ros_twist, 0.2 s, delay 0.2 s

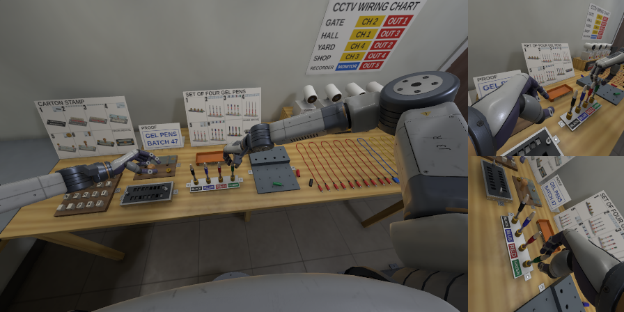R 539 -55 137, 0 0 -100, 71 70 0, 17, tips 15 31 125, 24 62 125, 7 63 125, -10 40 66, -21 39 60. L 533 249 175, 3 -73 -68, -92 24 -30, 10, tips 15 -29 124, 15 -64 125, 7 -44 74, -10 -40 66, -21 -39 60. Base. Head -7 49. Camera 128 -10 657, 66 -8 -75, -12 -99 0

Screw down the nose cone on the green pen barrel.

right_twist: {linear: {x: 0.006, y: 0.000, z: 0.000}, angular: {x: 0.00, y: 0.00, z: 0.68}}
right_gripper: {position: 0.017}
right_thumb: {thumb_x: 0.000, thumb_y: 0.000, thumb_z: 0.000}
right_index: {index_x: 0.000, index_y: 0.000, index_z: 0.000}
right_middle: {middle_x: 0.000, middle_y: 0.000, middle_z: 0.000}
right_ring: {ring_x: 0.000, ring_y: 0.000, ring_z: 0.000}
right_little: {little_x: 0.000, little_y: 0.000, little_z: 0.000}
left_twist: {linear: {x: 0.000, y: 0.000, z: 0.000}, angular: {x: 0.00, y: 0.00, z: 0.00}}
left_gripper: {position: 0.010}
left_thumb: {thumb_x: 0.000, thumb_y: 0.000, thumb_z: 0.000}
left_index: {index_x: 0.000, index_y: 0.000, index_z: 0.000}
left_middle: {middle_x: 0.000, middle_y: 0.000, middle_z: 0.000}
left_ring: {ring_x: 0.000, ring_y: 0.000, ring_z: 0.000}
left_little: {little_x: 0.000, little_y: 0.000, little_z: 0.000}
cmd_vel: {linear: {x: 0.000, y: 0.000}, angular: {z: 0.00}}
head: {pan: 0.00, tilt: 0.00}
